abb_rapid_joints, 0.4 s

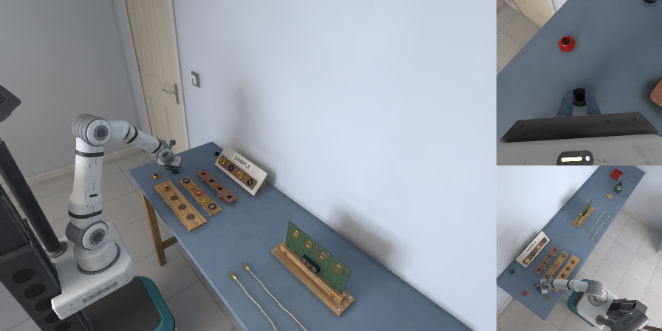R joints -23 16 118 30 21 133, 543 246 19, 36 34 -87, 69 -72 0, 22. Torso joints 318. Base. Camera 80 -942 883, 53 64 -56, 78 -63 2
MoveAbsJ [-22.9,15.7,118.1,29.9,20.8,133.4], vmax, fine, tool0;
g_MoveTo 21.7;
Set_torso [317.7];
Set_base [0.0,0.0,0.0];

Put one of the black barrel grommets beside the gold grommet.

MoveAbsJ [-22.0,11.2,118.3,24.7,24.4,139.3], vmax, fine, tool0;
g_MoveTo 0.4;
Set_base [-0.2,0.0,0.0];
